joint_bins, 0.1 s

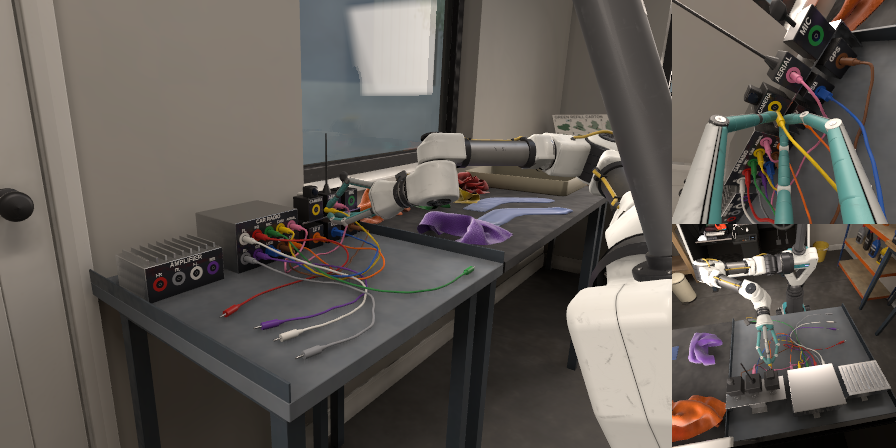R joints 149 65 -114 118 -136 54 72, 797 -267 97, 94 1 -34, -34 0 -94, 6, tips 0 -18 199, 5 2 199, -4 2 199. Torso joints 98. Base. Camera 87 522 357, 64 -72 -26, -75 -66 0

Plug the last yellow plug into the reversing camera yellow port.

125 126 129 128 122 130 134 15 128 128 128 128 128 128 128 128 128 128 128 128 128
